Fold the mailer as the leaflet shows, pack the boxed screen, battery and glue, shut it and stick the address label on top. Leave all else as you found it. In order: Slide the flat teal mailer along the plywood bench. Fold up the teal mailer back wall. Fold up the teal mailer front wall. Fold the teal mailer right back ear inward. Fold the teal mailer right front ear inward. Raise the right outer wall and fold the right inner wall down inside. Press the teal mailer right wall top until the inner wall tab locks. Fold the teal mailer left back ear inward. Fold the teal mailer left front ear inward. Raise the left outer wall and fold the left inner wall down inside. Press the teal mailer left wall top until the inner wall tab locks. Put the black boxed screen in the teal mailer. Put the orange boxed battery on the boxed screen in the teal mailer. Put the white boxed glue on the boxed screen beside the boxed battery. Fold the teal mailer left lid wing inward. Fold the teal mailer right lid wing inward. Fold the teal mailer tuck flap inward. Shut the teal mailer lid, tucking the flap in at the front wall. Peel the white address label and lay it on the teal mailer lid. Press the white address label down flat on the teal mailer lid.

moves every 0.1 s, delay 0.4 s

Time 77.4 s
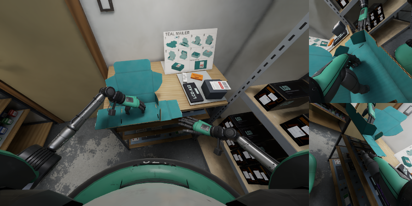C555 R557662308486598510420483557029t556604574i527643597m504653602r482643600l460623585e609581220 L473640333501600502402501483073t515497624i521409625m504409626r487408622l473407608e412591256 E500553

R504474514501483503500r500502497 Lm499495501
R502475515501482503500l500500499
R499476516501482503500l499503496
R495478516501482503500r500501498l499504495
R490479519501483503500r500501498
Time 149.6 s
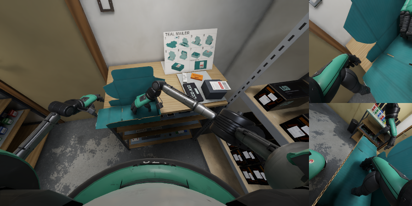C555 R481644334501600501402501482073t515503625i521592625m504588625r488591622l473593608e563582285 L418632336502599514487514402083t515502624i521404625m504404625r487404622l473406607e396584224 E500553

Rt500505500i500496500m499501500 Le525513502
Rt500502500i500497500
Rt500499500i500498500
Rt500498500i500498500m499502501
Rt500498500i500499500
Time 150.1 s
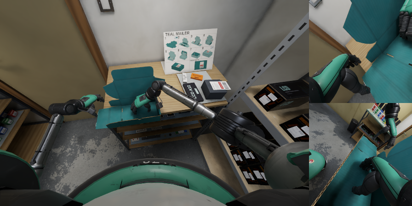C555 R481644335501600501402501482066t515508625i521590626m505588625r488591622l473593608e562582285 L418632336502599514487514402083t515502624i521404625m504404625r487404622l473406607e413596223 E500553

Rt500497500
L501503504
L502506507
L503507508
Rt500497500 L503507508
Ri500501500 L506506508
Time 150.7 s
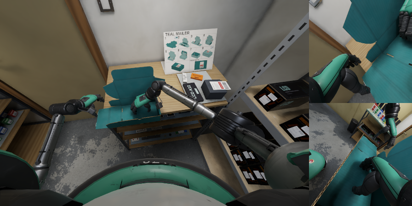C555 R481644335501600501402501482066t515508625i521590625m504588625r488591622l473593608e562582285 L418632336502599514487514402083t515502624i521404625m504404625r487404622l473406607e416598223 E500553

L512504508
Rt500496500 L520504506
L526504504
L529502493497496500500
L529501478494490501500
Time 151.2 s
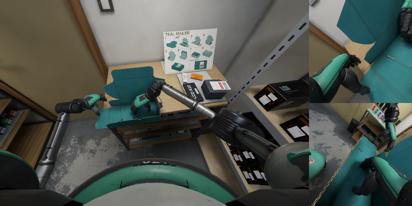C555 R481644335501600501402501482066t515507625i521590625m504588625r488591622l473593608e562582285 L421635340502599514487514402083t515502624i521404625m504404625r487404622l473406607e417598226 E500553

L530502474493485501500e527506483
L532503480493484500500e518504490
L535504489493485500500e508502501
L536505496494488500500e503502510
L536506503497493500500e503502515
